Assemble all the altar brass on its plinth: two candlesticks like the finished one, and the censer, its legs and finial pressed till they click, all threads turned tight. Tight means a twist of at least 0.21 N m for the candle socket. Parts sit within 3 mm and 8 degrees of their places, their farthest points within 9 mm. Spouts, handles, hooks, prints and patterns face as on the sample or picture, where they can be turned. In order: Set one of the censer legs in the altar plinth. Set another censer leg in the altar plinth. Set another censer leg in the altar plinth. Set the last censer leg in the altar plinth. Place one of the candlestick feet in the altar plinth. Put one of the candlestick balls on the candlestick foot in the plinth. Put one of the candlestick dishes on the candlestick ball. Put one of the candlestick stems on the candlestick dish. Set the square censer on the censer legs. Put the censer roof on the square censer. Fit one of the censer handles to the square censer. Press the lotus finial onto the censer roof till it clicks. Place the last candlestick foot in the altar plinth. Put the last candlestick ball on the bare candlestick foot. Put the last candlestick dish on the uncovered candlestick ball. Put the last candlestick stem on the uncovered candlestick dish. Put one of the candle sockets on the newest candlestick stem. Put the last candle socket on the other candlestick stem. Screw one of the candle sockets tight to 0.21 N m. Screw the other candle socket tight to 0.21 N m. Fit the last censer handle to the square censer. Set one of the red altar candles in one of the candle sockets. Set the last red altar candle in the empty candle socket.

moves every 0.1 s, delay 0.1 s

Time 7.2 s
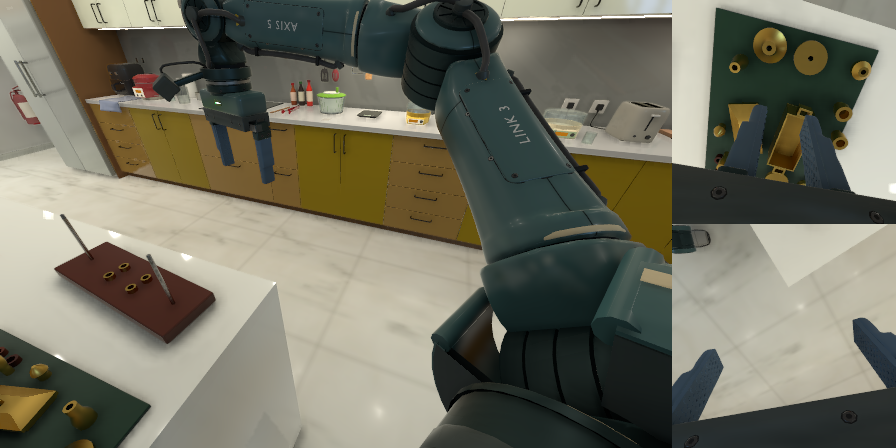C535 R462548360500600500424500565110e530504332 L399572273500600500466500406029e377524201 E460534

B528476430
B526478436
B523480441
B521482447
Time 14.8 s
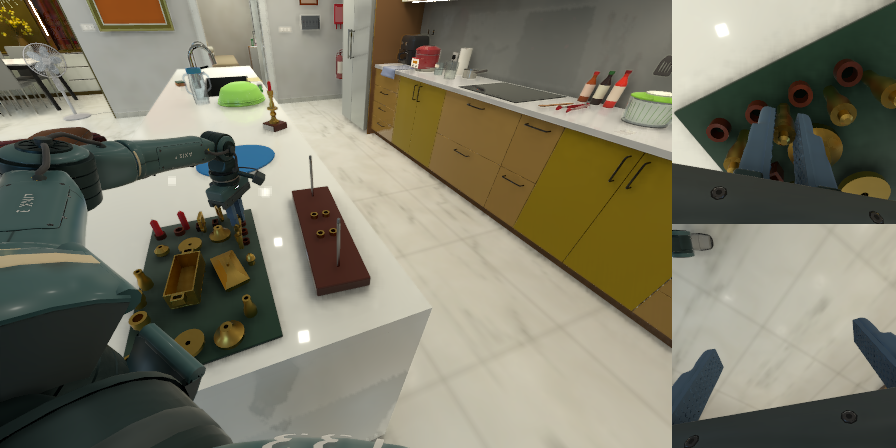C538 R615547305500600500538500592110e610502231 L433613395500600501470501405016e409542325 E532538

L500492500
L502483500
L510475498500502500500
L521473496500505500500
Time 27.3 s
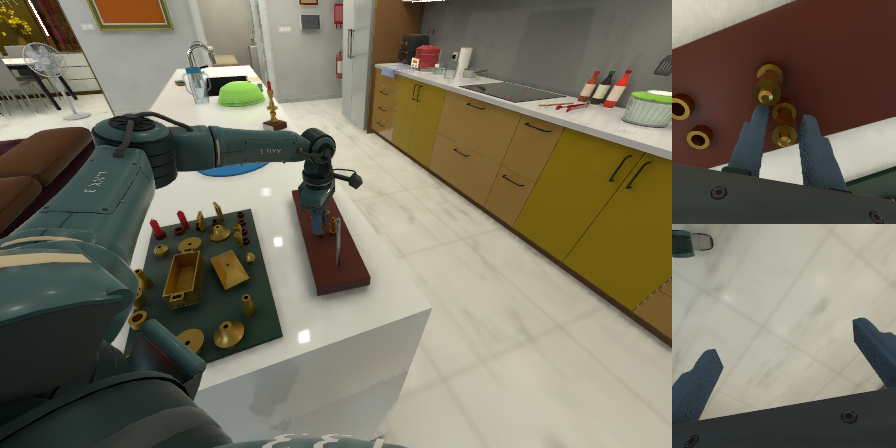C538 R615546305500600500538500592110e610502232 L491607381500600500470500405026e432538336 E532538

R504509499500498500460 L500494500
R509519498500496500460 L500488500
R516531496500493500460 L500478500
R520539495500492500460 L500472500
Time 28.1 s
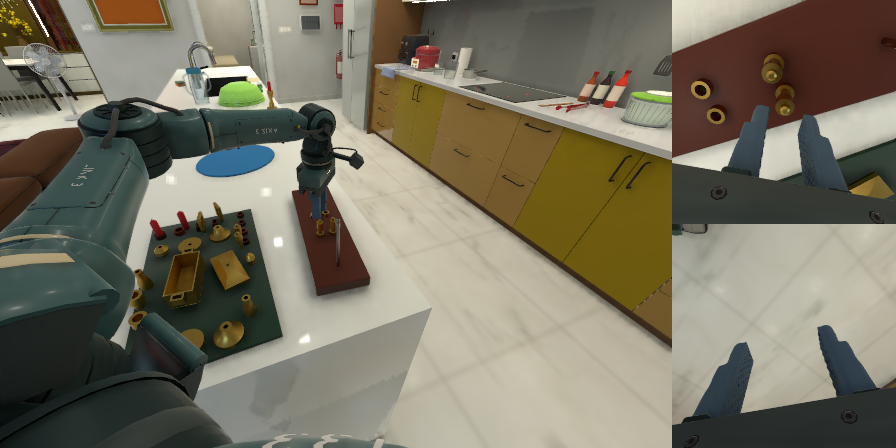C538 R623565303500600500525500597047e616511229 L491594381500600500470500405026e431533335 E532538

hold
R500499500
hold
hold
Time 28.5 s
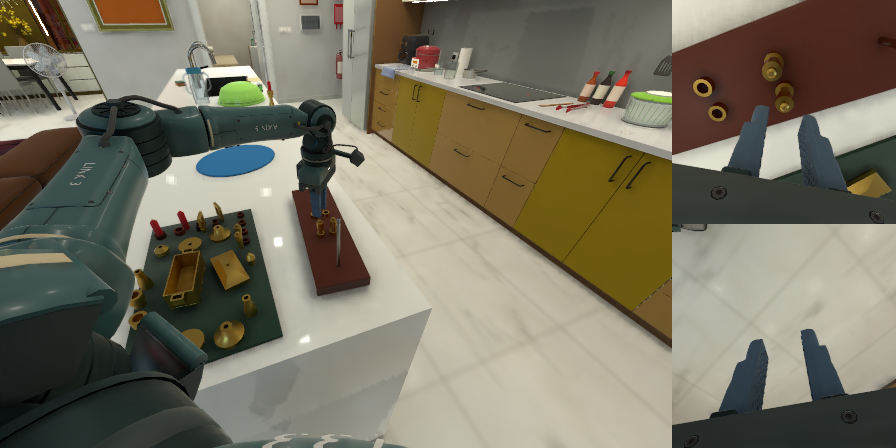C538 R624565303500600500525500597030e616511229 L491593381500600500470500405026e431533335 E532538

R500500500
B500500504
B500500511
B500501519
B500501526
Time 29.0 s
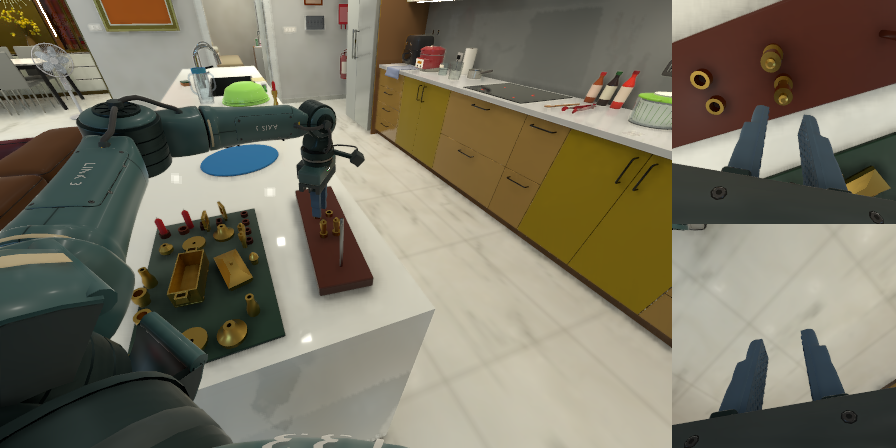C538 R624565303500600500525500597030e616511229 L491593381500600500470500405026e431533335 E532538

B500502533
B500502541
B500502548
B499502554
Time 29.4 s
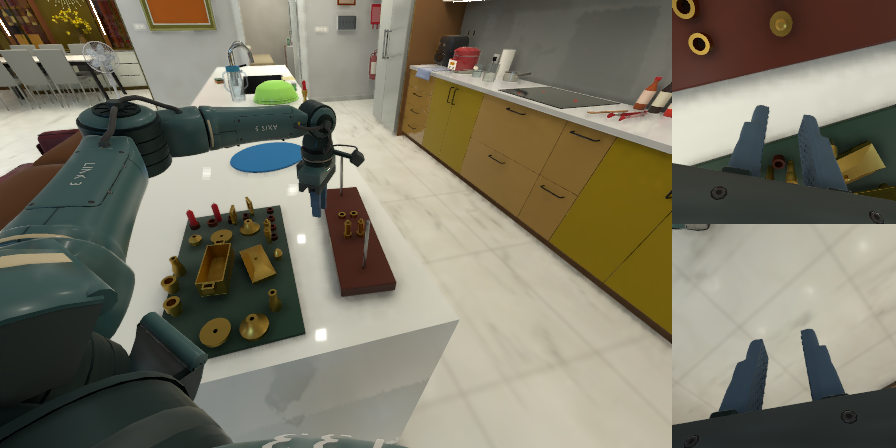C538 R624565303500600500525500597030e616511226 L491594381500600500470500405026e433533336 E532538

B499502559
B500502565
B500502570
B500503575
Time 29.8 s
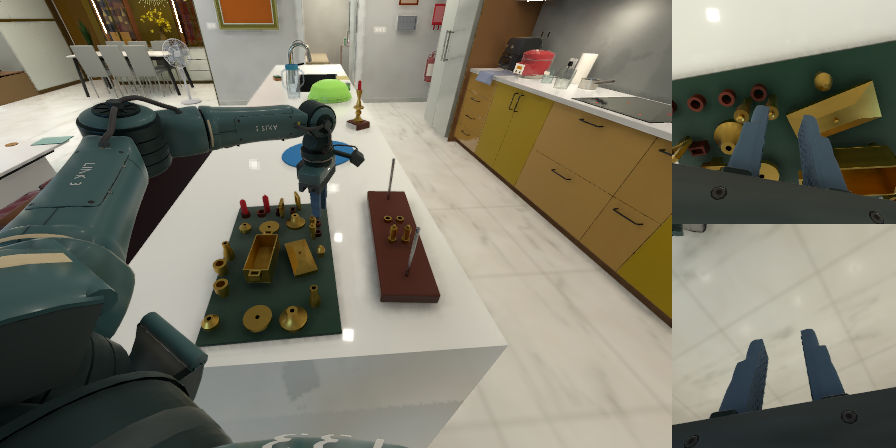C538 R624565303500600500525500597030e616511229 L491593381500600500470500405026e431533335 E532538

B499503578
B499503581
B500503583
L500500500 B500503585
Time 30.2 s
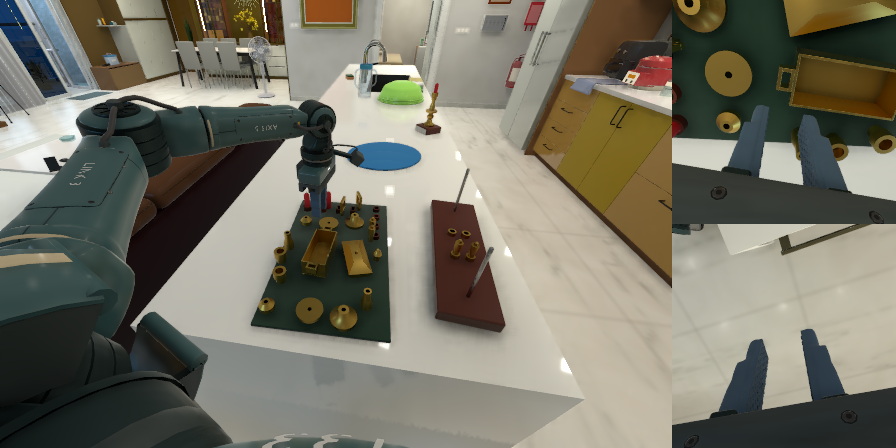C538 R624565303500600500525500597030e616511229 L491593381500600500470500405026e431533335 E532538

B500503585
B499504586
B499504586
B500503585
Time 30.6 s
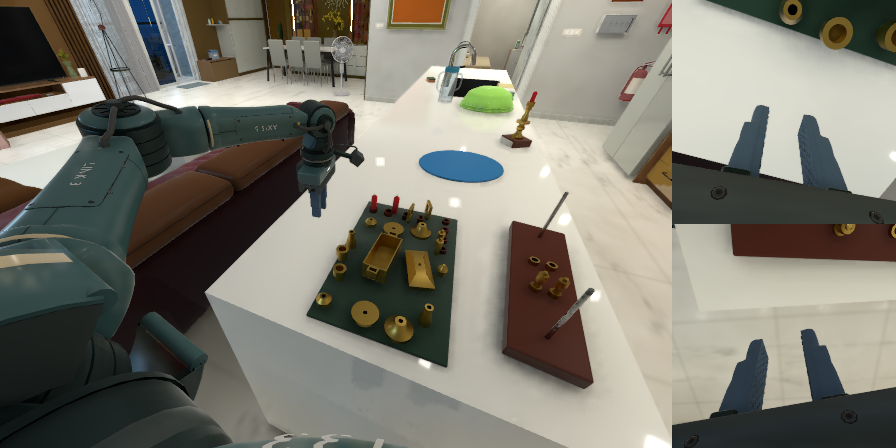C538 R624565303500600500525500597030e616511229 L491594381500600500470500405026e431533335 E532538

B500503582
B500503579
B499503576
B499502572
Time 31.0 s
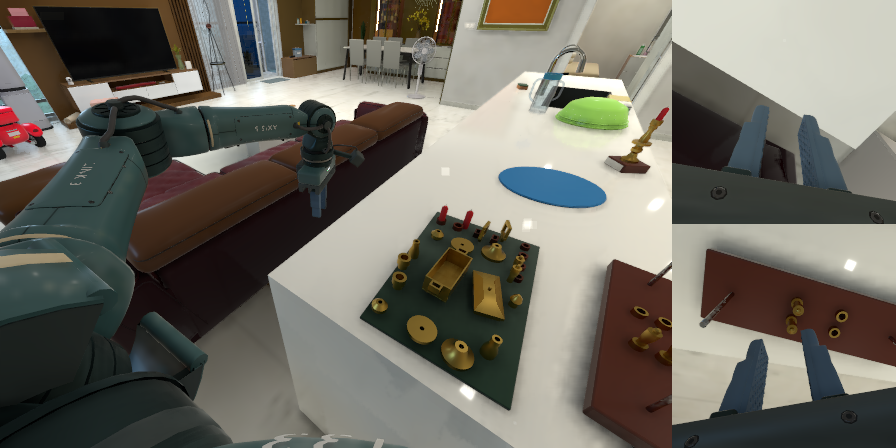C538 R624565303500600500525500597030e617511225 L491594381500600500470500405026e434533337 E532538

B500502568
B500502562
B500503556
B500502550
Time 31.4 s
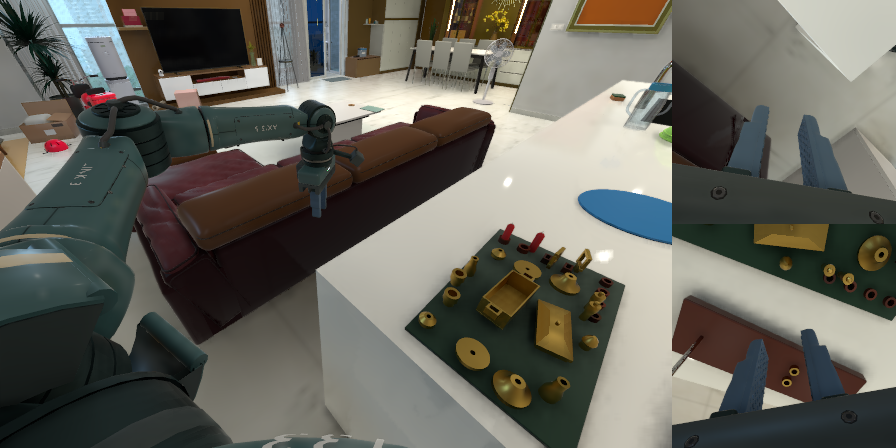C538 R624565303500600500525500597030e616511229 L491594381500600500470500405026e431533335 E532538

B500502544
B500501537
B500501530
B500501522
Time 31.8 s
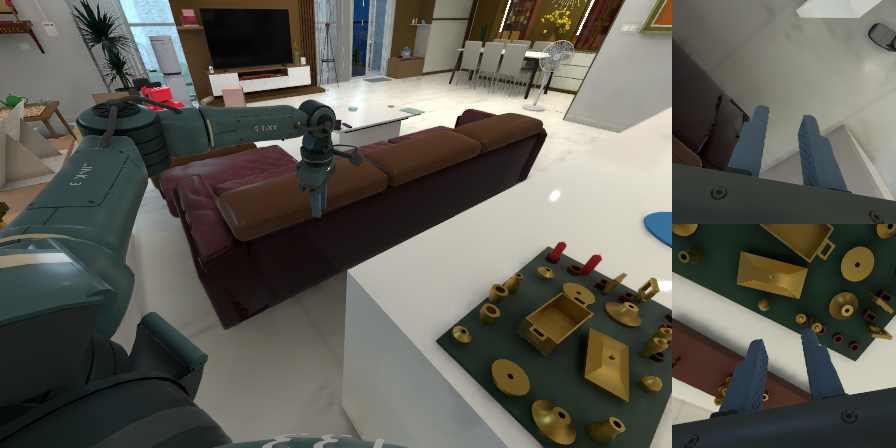C538 R624565303500600500525500597030e616511229 L491594381500600500470500405026e431533335 E532538

B500501515
hold
hold
hold
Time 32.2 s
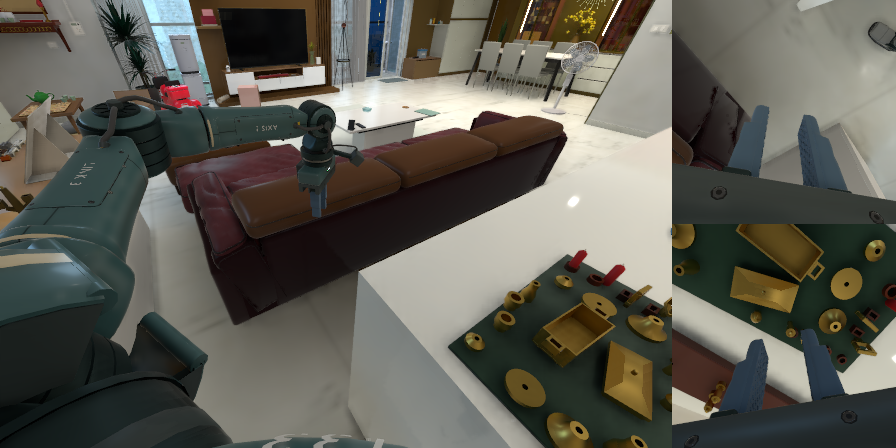C538 R624565303500600500525500597030e616511229 L491594381500600500470500405026e431533335 E532538

hold
hold
E499500
E487500
E461500
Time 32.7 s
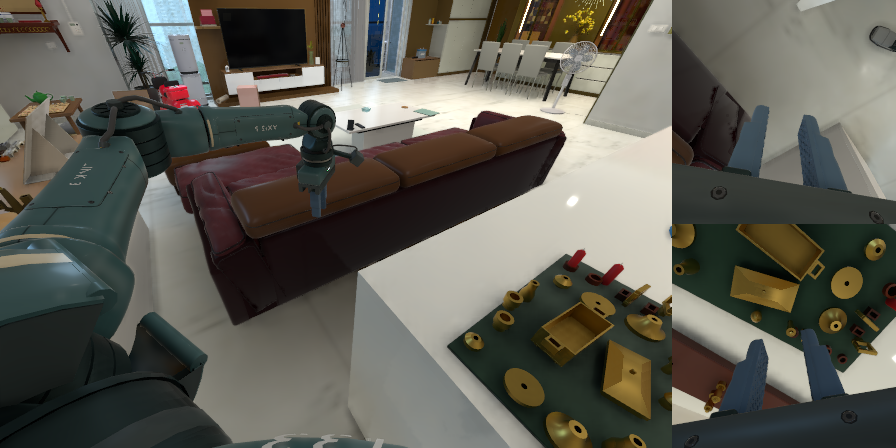C538 R623565304500600500524500597030e616511230 L489594381500600500471500404026e430533335 E532538

E427500
E395500
E372500
E363500
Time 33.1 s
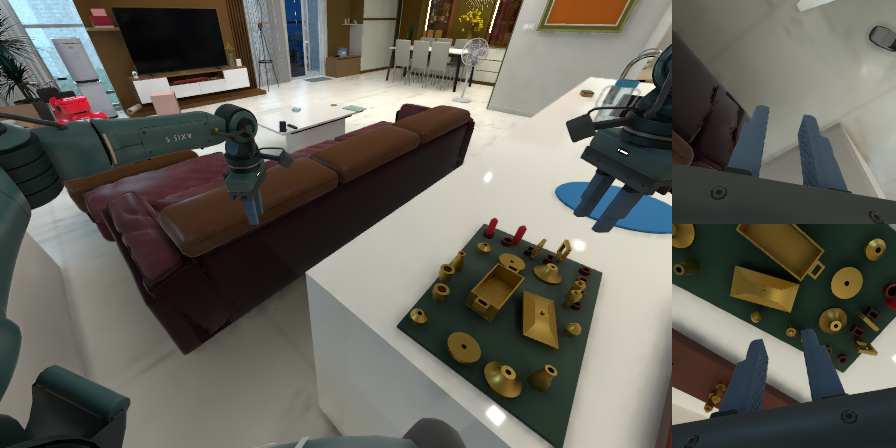C538 R586565343500600500487500599030e607511272 L434594366500600500507500400026e395533302 E510538

E369500
E390500
E424500
hold
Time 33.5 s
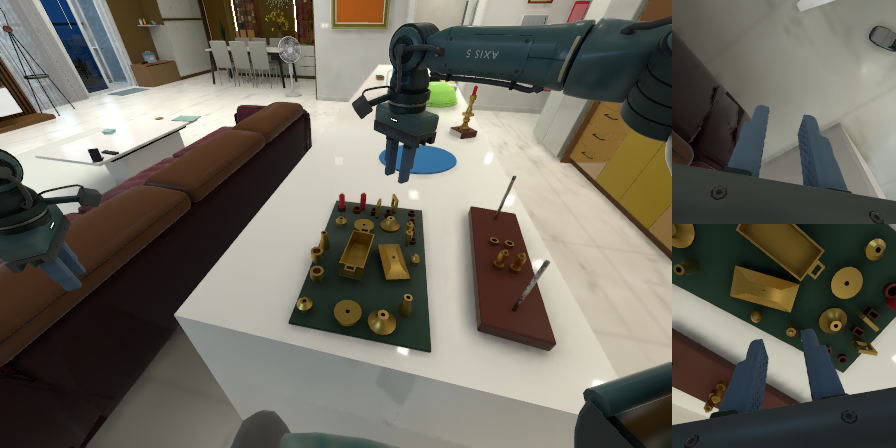C538 R520565371500600500441500581030e572511318 L375594318500600500554500416026e372533243 E482538

hold
hold
hold
hold
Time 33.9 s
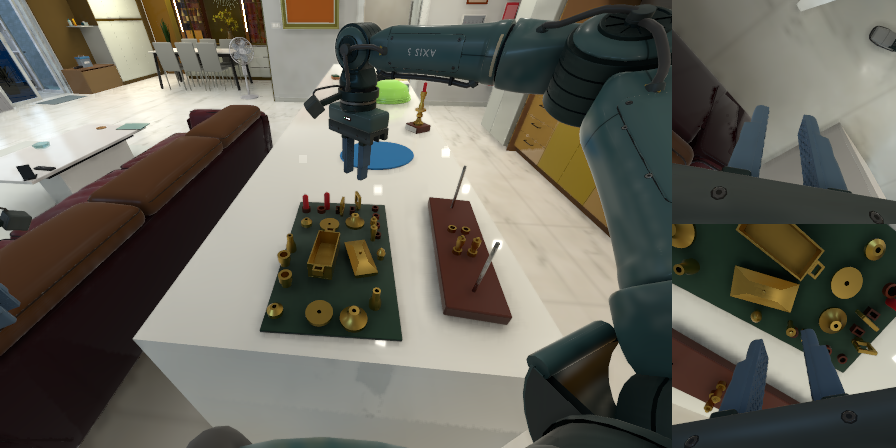C538 R511565371500600500436500577030e566511322 L369594310500600500559500419026e371533235 E478538

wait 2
R503507502500498500500
R507517505500497500500
R512529510500495500500
R516537513500492500500
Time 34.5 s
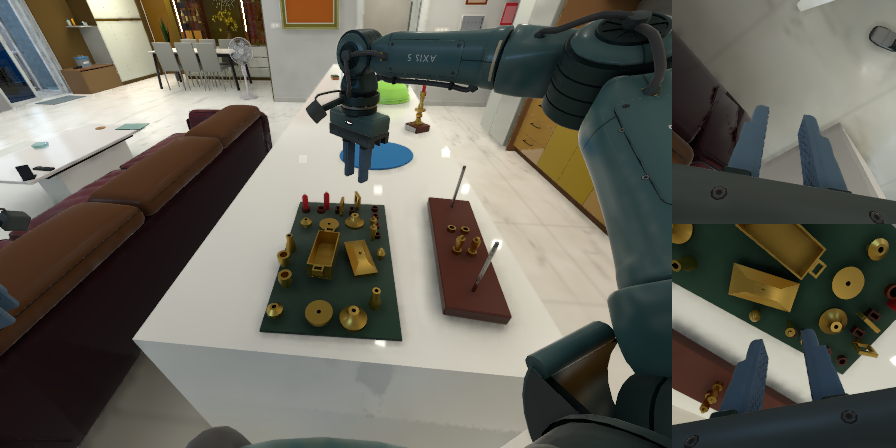C538 R514572374500600500433500574030e568514323 L369594310500600500559500419026e371533235 E478538

R518542514499491500500
R518542514499491500500
R518542514500491500500
R517540513500492500500
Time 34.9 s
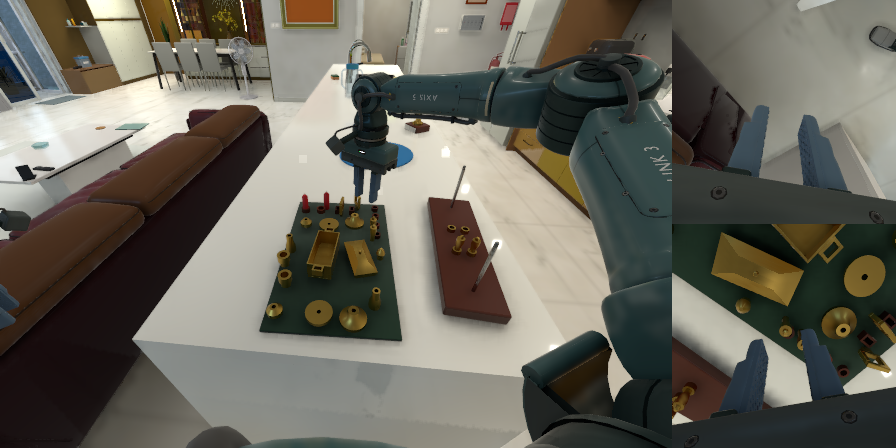C538 R521589379500600499424501565030e571524325 L369594310500600500559500419026e371533235 E478538

R514532511500494500500
R509522507500495500500e500508501
R504511503
hold
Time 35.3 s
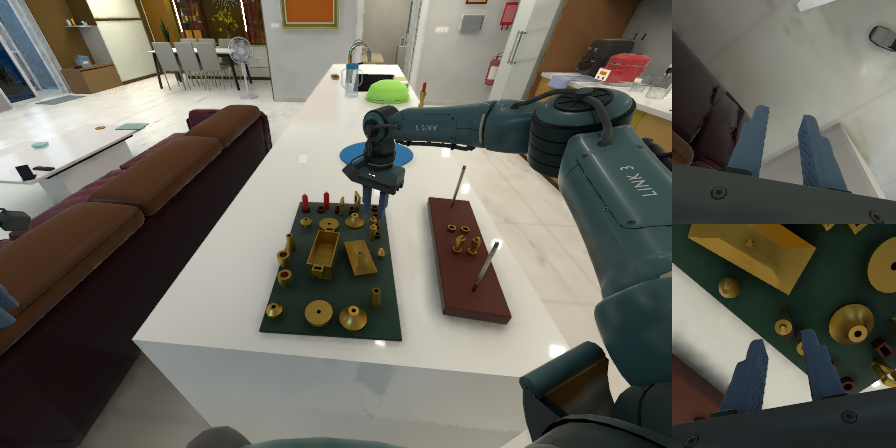C538 R526599382500600499419501559030e571528326 L369594310500600500559500419026e371533235 E478538

hold
hold
R501507500501500501500
R501516500
R501527500500501501500
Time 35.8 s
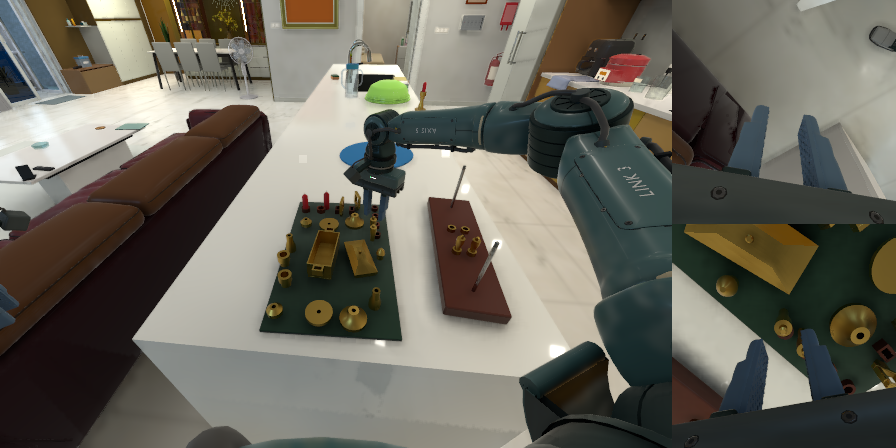C538 R526602383499600500419500559030e572530327 L369593310500600500559500419026e371533235 E478538

R500531501
R500526500500500500500
R500515500
R500506500
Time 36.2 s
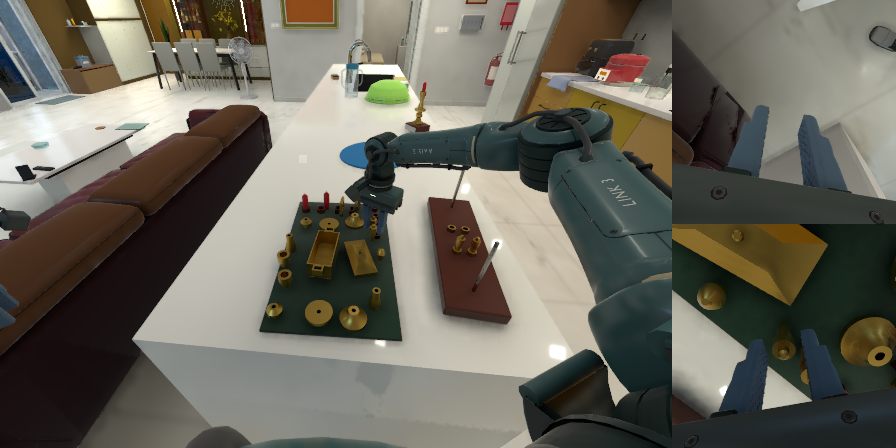C538 R526613383499600499420500560030e570535327 L369593310500600500559500419026e371533235 E478538

hold
R500500500
R500500500500500500470
hold
